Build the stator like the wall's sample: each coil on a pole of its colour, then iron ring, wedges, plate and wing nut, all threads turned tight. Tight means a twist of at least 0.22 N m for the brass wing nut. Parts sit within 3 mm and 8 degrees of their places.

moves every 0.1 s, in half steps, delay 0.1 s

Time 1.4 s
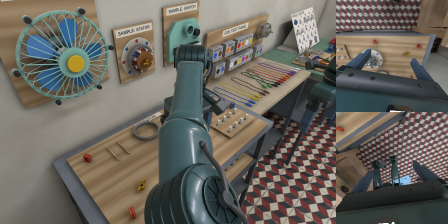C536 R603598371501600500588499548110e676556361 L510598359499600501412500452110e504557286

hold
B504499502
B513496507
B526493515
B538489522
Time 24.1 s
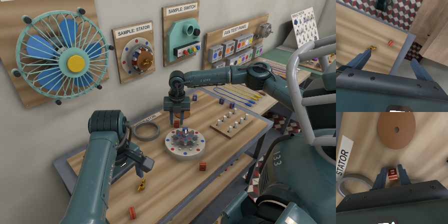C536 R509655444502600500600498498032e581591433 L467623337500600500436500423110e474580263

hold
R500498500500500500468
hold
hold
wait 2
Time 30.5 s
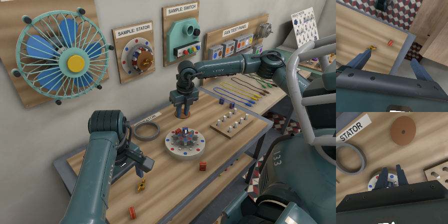C536 R516641445496599513593499538024e593581437 L468623337500600500436500423110e474580263

R538508608517540505500
R540508607517540505500
R543508607517540502500
R539508602517538499500
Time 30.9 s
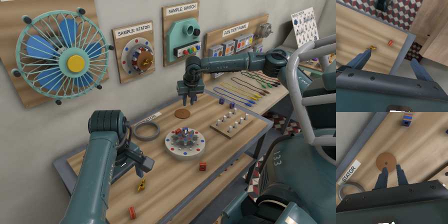C536 R526642472500596527600499504024e598583440 L468623337499600500436500423110e474580263

R537506593516536497500
R529506574513528500500
R521508555510520500500
R512514534506512498500
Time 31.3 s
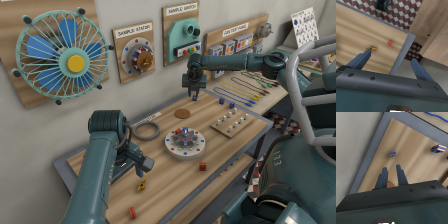C536 R533644489508593536598499481024e597586440 L468623337499600500436500423110e474580263

R505516516
R502510506
hold
R499502498
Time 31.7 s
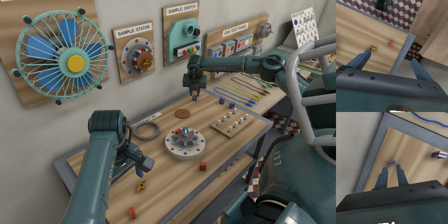C536 R534646491509593536598498479024e596587440 L468623337499600500436500423110e474580263

hold
hold
hold
R501506502501500502508
R501514504500502503500
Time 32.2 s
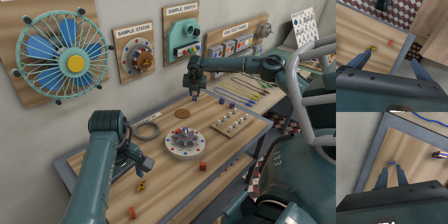C536 R534647491509593537598498479024e596587440 L467623337500600500436500423110e474580263

R503526510
R503534513
R503530510
R502520506
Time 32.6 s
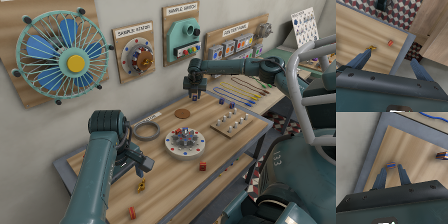C536 R534653493509593536598499478032e596591441 L467623337499600500436500423110e474580263

R501508504
hold
hold
hold
R499500498500500500468
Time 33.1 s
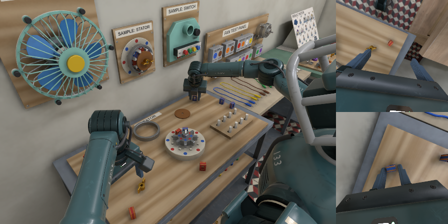C536 R535654494509593536598499478032e596592441 L467623337499600500436500423110e474580263

hold
hold
hold
hold
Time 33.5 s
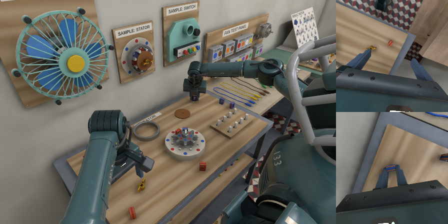C536 R534654494509593536598499478021e596592441 L467623337500600500436500423110e474580263

hold
R500490497
R498478491e502480496
R496458483500498500500
R495442471500494500500
R493434449500484500500
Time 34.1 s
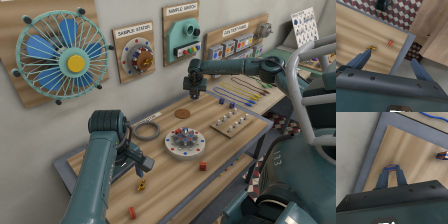C536 R534648491508593536598499480021e597586440 L467623337500600500436500423110e474580263

R492434429500472500500
R495450411499454498500
R495470399499440498500
R496488390499432498500
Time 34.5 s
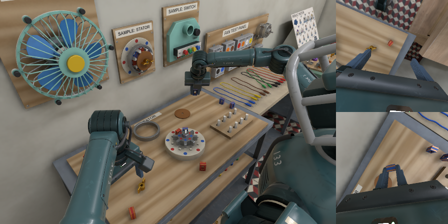C536 R532636474498593537600499508021e608577440 L467623337500600500436500423110e474580263

R496498387499428498500
R496502387497426500500e541492503
R498500386498426501500e534492501
R498500386498426501500
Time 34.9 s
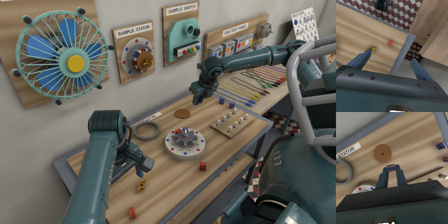C536 R531635449479593530581499558021e617574441 L467624337500600500436500423110e474580263

R498502383499424498500
R499504385499426498500
R500504389497430500500
R501512409498442501500
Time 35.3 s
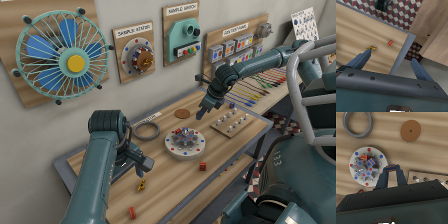C536 R531635424467593514537499593021e619576442 L467623337500600500436500423110e474580263

R500526430498456501500e488508502
R500542456497470500500
R501550476499484498500
R501544489500494500500
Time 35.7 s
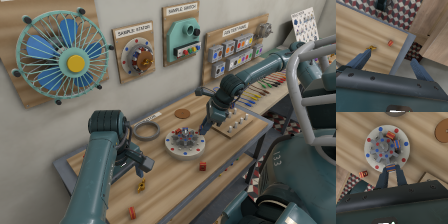C536 R531642410464593503508500600021e616579443 L467623337500600500436500423110e474580263

R500530497
hold
hold
R500500500
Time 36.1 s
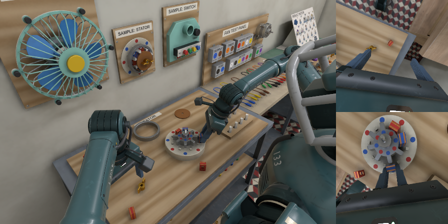C536 R531647410464593502506500600021e615581443 L467623337499600500436500423110e474580263

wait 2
R498500501
R494500502
R491502502503500500500
R491502502
